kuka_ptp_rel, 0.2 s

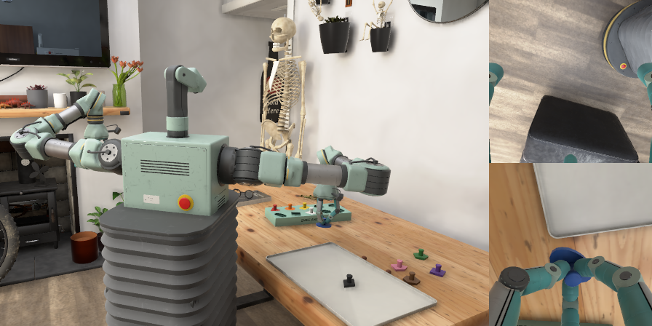R joints 67 77 -68 114 -131 112 85, 388 -426 101, 0 0 -100, -7 100 0, 8, tips 0 -9 145, 11 7 146, -12 6 145. L joints 154 89 -120 122 -145 165 -127, 277 458 287, 0 0 -100, 0 -100 0, 142, tips 0 82 147, 71 -41 147, -71 -41 147. Torso joints 308. Base. Camera -1037 -480 609, 95 25 -21, 25 -97 2

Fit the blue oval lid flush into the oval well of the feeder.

R: PTP_REL {A1 3.27, A2 -7.38, A3 -1.90, A4 -2.90, A5 -2.40, A6 2.75, A7 7.08}
R: GRIP(27.2)
L: PTP_REL {A1 0.16, A2 -0.10, A3 0.07, A4 -0.07, A5 -0.40, A6 0.62, A7 -0.52}
SET_torso({t1 -1.4})
